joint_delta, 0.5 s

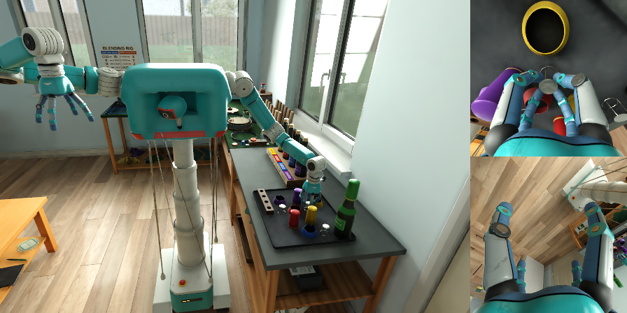R joints 82 81 -52 116 -68 105 148, 367 -317 548, 0 0 -100, 0 100 0, 126, tips 0 -73 123, 72 0 123, 0 72 123, -72 0 123. L joints -13 34 20 80 -143 81 49, 216 602 45, -2 0 -100, 26 97 -1, 26, tips 0 19 124, 20 0 124, 0 -20 124, -20 0 123. Torso joints 584. Base. Camera 1176 82 793, -89 14 -44, 14 99 2

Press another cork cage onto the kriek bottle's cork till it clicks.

R499501500501500499500500t500500500i500500500m500500500r500500500 L491505511536506529510489t500496498i496500498m500506498r503500499 B500500500
